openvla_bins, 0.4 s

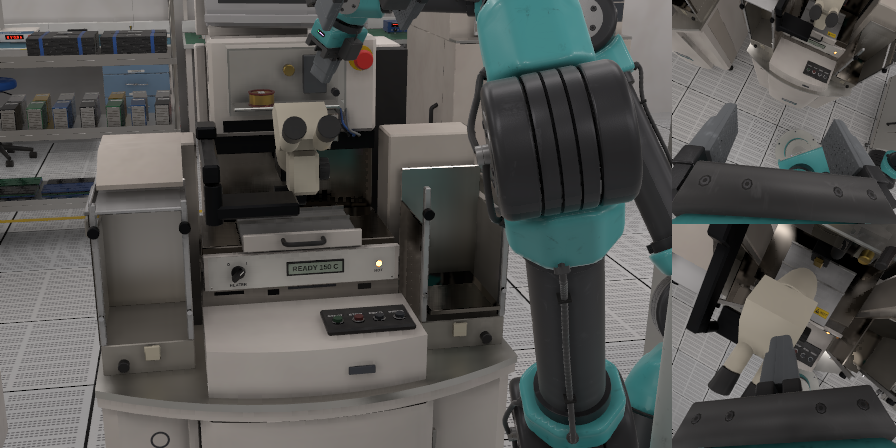R -26 -279 1650, -37 74 56, 67 -20 71, 0. L 35 -256 1086, -32 48 82, 91 -10 41, 94. Camera 1557, 0 -95 -32

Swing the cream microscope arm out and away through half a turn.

97 133 146 150 105 104 0 128 128 128 128 128 128 255
